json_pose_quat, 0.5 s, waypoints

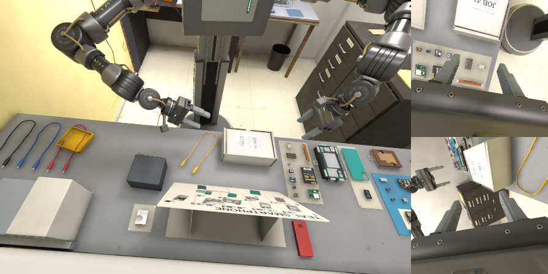R 481 -128 1014, 16 89 -42, -7 -41 -91, 70. L 559 250 1041, -6 -33 -94, -98 17 0, 69. Base. Camera 929 -205 1584, -54 12 -83, 11 99 7
{"right": {"position": [0.481, -0.128, 1.014], "rotation": [0.536, -0.840, 0.073, -0.046], "gripper": 0.070}, "left": {"position": [0.559, 0.250, 1.041], "rotation": [0.132, 0.633, -0.754, 0.111], "gripper": 0.069}, "base": [0.000, 0.000, 0.000]}

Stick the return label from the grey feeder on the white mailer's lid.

{"done": true}
